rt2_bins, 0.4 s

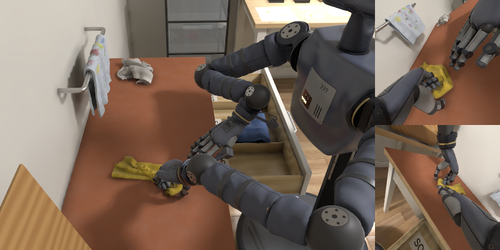R 367 -32 774, 5 2 -100, 97 23 6, 30, tips 55 104 74, 27 144 97, 4 153 102, -18 145 97, -40 123 85. L 528 39 771, 4 -8 -100, -41 91 -9, 34, tips 15 -22 124, 21 -71 125, 4 -71 125, -12 -71 122, -27 -73 109. Base. Camera 671 697 1550, -20 -75 -63, -97 25 0

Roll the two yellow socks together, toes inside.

0 128 128 128 128 128 128 177 128 128 128 128 128 128 128 128 128 128 128 128 128 128 128 129 126 129 128 128 128 203 128 124 128 128 132 128 128 132 128 128 133 128 128 132 128 128 128 128
